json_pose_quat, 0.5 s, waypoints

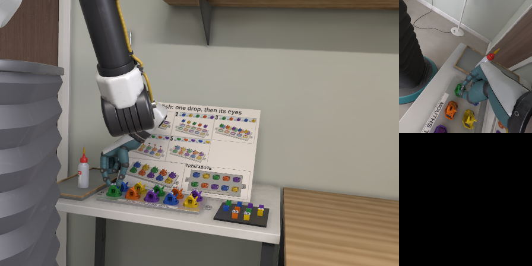R 406 -251 47, -25 0 -97, 37 93 -10, 5, tips 15 33 125, 16 61 125, 6 44 71, -10 41 63, -21 39 57. Base. Camera -623 -263 336, 97 -21 -13, -21 -98 6
{"arm": {"position": [0.406, -0.251, 0.047], "rotation": [0.126, -0.191, -0.973, 0.025], "gripper": 0.005, "thumb": [0.015, 0.033, 0.125], "index": [0.016, 0.061, 0.125], "middle": [0.006, 0.044, 0.071], "ring": [-0.010, 0.041, 0.063], "little": [-0.021, 0.039, 0.057]}, "base": [0.000, 0.000, 0.000]}

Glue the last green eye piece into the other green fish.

{"arm": {"position": [0.402, -0.252, 0.045], "rotation": [0.043, -0.189, -0.981, -0.016], "gripper": 0.000, "thumb": [0.015, 0.036, 0.124], "index": [0.016, 0.058, 0.124], "little": [-0.021, 0.039, 0.058]}}
